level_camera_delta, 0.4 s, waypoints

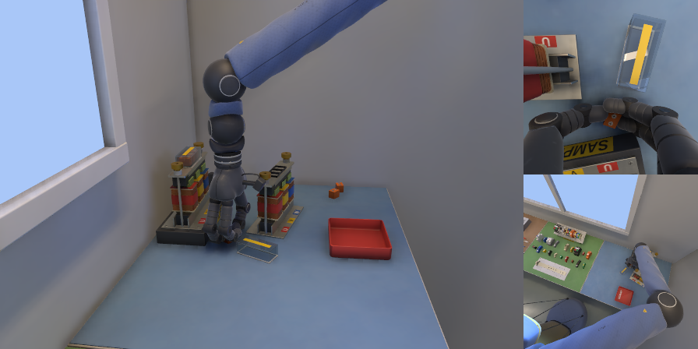R -78 461 860, 0 100 0, -42 0 -91, 1, tips 0 -15 159, 15 -2 155, -15 20 162. Base. Camera 1322, 0 34 94, 100 1 0

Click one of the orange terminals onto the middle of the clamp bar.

R511442511500500500499t500521486i500496497m500473486 B500500500
